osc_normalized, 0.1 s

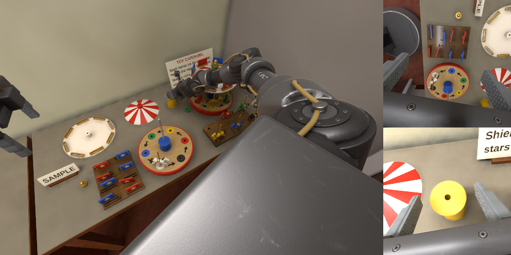R 708 -496 96, 74 -6 -67, -9 -100 0, 80. L 551 55 422, 0 0 -100, 91 -41 0, 110. Base. Camera 103 -53 757, 43 -43 -80, -71 -71 0

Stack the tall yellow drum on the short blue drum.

[0.014, 0.001, -0.032, 0.000, 0.000, 0.000, -0.45, 0.000, 0.000, 0.000, 0.000, 0.000, 0.000, -1.00, 0.000, 0.000, 0.000]
